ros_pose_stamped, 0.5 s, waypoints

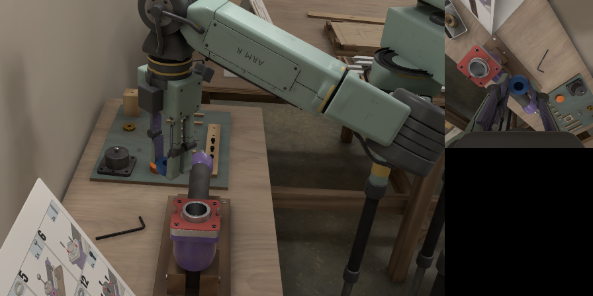R 709 71 207, 0 -1 -100, 47 -88 1, 37. Camera 898 758 666, -32 -79 -52, -94 34 6
pose: {position: {x: 0.7088, y: 0.0712, z: 0.2073}, orientation: {x: 0.970, y: 0.242, z: 0.001, w: 0.003}}
gripper: {position: 0.0367}

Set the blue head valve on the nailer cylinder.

pose: {position: {x: 0.6907, y: 0.1572, z: 0.2174}, orientation: {x: 0.995, y: 0.096, z: 0.001, w: 0.000}}
gripper: {position: 0.0287}
